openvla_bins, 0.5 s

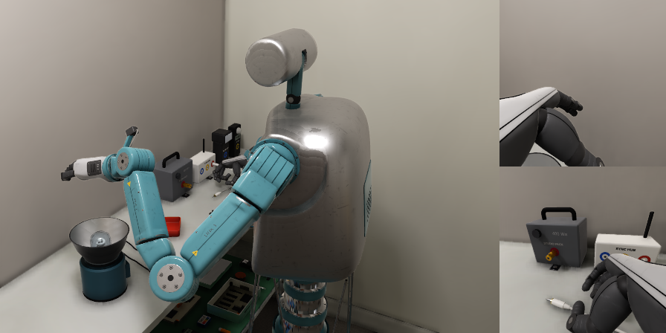R -104 69 1911, -38 90 -22, -85 -24 47, 11, tips 17 29 106, 18 65 108, 6 43 74. L -408 14 1310, -24 16 96, 97 -7 25, 96, tips 15 12 123, 21 -106 124, 4 -106 125. Base. Camera 878, 4 -91 -41

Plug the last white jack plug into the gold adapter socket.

116 151 120 128 130 129 28 128 128 128 128 128 128 128 128 128 128 128 128 128 128 128 255 128 128 128 128 128 128 128 128 128 128 128 128
